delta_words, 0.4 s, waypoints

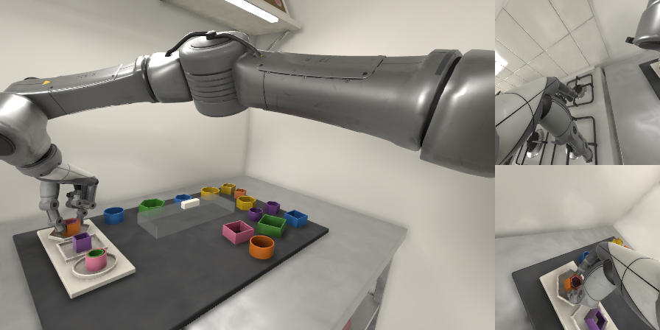R -348 271 499, 0 100 -2, 24 1 97, 17, tips 15 26 134, 17 72 135, 7 48 68, -11 47 60. L -363 66 124, 0 100 0, 95 0 -30, 104, tips 9 10 133, 25 -112 135, 7 -113 135, -11 -113 131. Base. Camera 320, 2 23 97, 100 -9 0

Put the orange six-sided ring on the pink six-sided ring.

R up 9 open 8t499494500i500507500m500500504r500499502 L right 0 tipaway 0 B500500500
